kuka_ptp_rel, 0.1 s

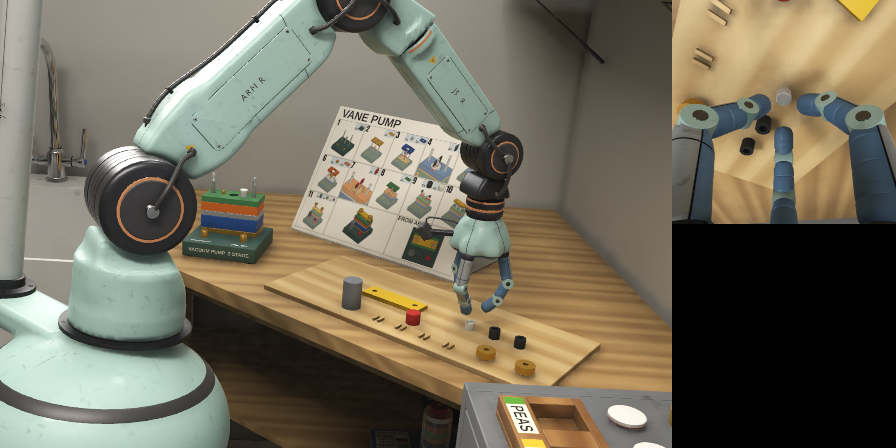R joints 26 33 96 5 44 -31, 462 -230 58, 1 0 -100, 100 4 1, 27, tips 0 -21 146, 19 11 146, -19 11 146. Torso joints 275. Base. Camera -626 -762 558, 76 57 -31, 62 -78 7

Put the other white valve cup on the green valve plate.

PTP_REL {A1 -0.12, A2 0.52, A3 0.29, A4 0.05, A5 -0.83, A6 0.04}
GRIP(17.2)
SET_thumb({thumb_x 0.0, thumb_y -3.7, thumb_z 1.8})
SET_index({index_x 3.6, index_y 2.8, index_z 1.9})
SET_middle({middle_x -4.6, middle_y 1.9, middle_z 1.9})
